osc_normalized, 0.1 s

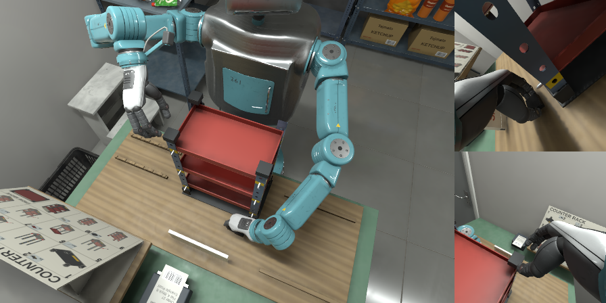R 538 -85 1257, 2 43 -90, 100 4 4, 43, tips 15 18 124, 24 76 126, 6 76 125. L 601 160 869, 0 1 -100, 3 100 1, 27, tips 15 -26 124, 24 -68 125, 6 -68 125. Base. Camera 834 218 1785, -46 -20 -86, -39 92 -1

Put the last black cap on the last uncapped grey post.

[0.000, 0.000, 0.000, 0.000, 0.000, 0.000, 0.10, 0.000, 0.000, 0.000, 0.000, 0.000, 0.000, 0.000, 0.000, 0.000, 0.000, 0.000, 0.034, 0.000, 0.000, 0.000, 0.75, 0.000, 0.000, 0.000, 0.000, 0.000, 0.000, 0.000, 0.000, 0.000, 0.000, 0.000, 0.000]
